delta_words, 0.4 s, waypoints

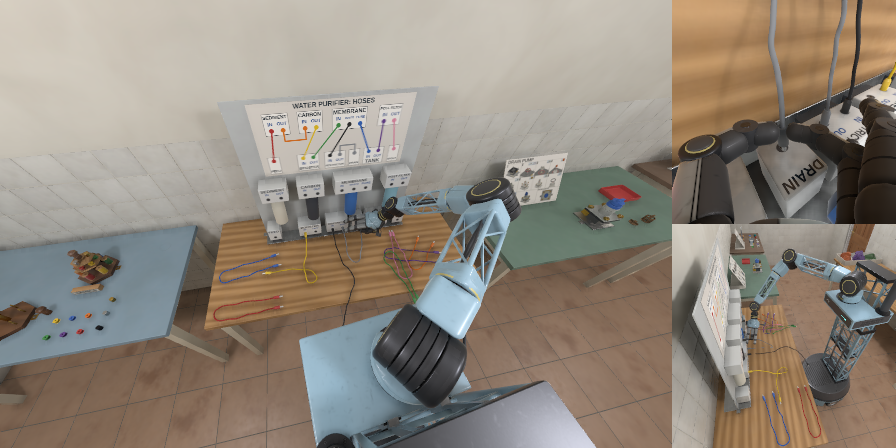R 137 1018 805, -57 82 11, -82 -56 -8, 6, tips 0 -17 157, 30 99 175, 0 12 160, -30 95 176. Base. Head -16 50. Camera 1887, 0 77 64, 100 0 0

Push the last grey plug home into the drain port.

R away 1 cw 1 close 6t500516491i500521486m500473480r500521488 B500500500
